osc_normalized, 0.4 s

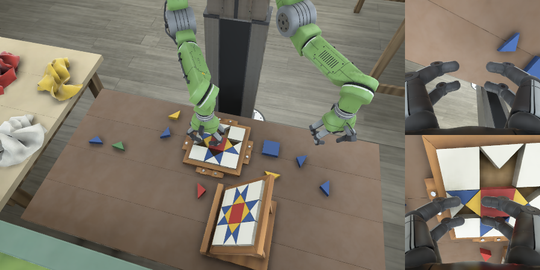R 431 8 35, 0 0 -100, 3 100 0, 29, tips 19 -24 131, 18 21 131, -18 22 131, -18 -21 131. L 351 422 79, 0 0 -100, 39 -92 0, 39, tips 18 27 131, 18 -28 131, -18 -28 130, -18 28 131. Base. Camera 950 181 914, -51 -18 -84, -27 96 -4

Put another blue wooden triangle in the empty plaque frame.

[-0.002, -0.510, 0.096, 0.007, -0.003, -0.193, 0.38, 0.000, 0.015, -0.006, 0.000, 0.000, 0.000, 0.000, 0.000, 0.000, 0.000, 0.000, 0.000, 0.000, 0.000, 0.000, 0.000, 0.000, 0.000, 0.37, 0.000, 0.000, 0.000, 0.000, 0.000, 0.000, 0.000, 0.000, 0.000, 0.000, 0.000, 0.000, 0.000, 0.000, 0.000]
